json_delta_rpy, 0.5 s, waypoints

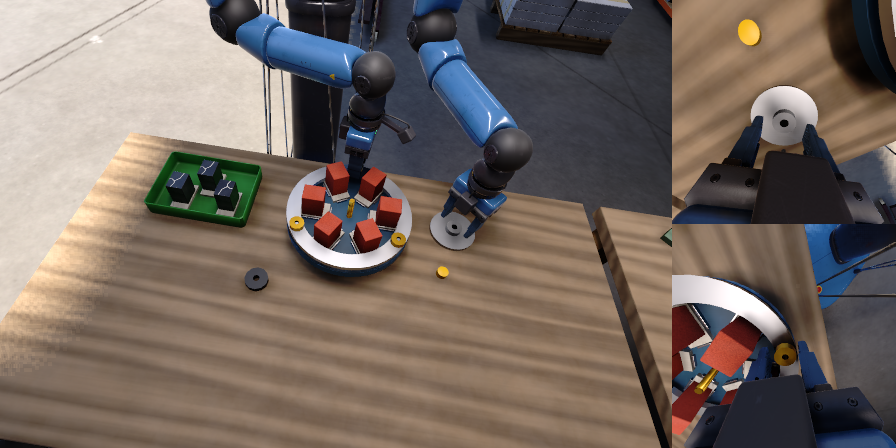R 303 80 97, 0 0 -100, -95 32 0, 40. L 418 311 44, -1 0 -100, -81 -59 1, 58. Base. Camera 837 -37 673, -54 9 -83, 4 100 8

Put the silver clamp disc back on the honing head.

{"right": {"position": {"x": 0.1, "y": 0.1, "z": -0.4}, "rotation": {"roll": -0.5, "pitch": 0.1, "yaw": 54.4}}, "left": {"position": {"x": 0.1, "y": -0.1, "z": 0.0}}, "base": {"forward": 0.0, "left": 0.1, "turn_left": 0.0}}
